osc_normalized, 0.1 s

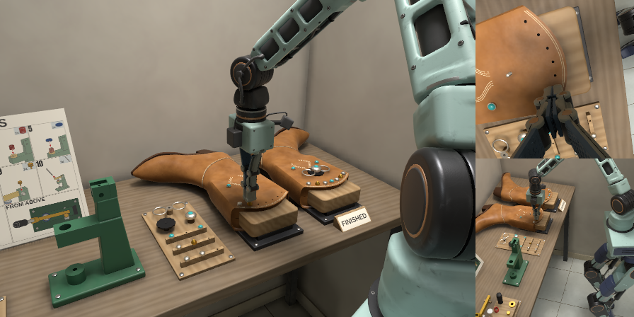R 480 -184 909, 1 0 -100, -96 29 -1, 0. Base. Camera -23 380 1345, 63 -65 -42, -72 -69 0

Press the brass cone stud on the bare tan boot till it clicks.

[0.000, 0.000, -0.043, 0.000, 0.000, 0.000, 1.00, 0.000, 0.000, 0.000]
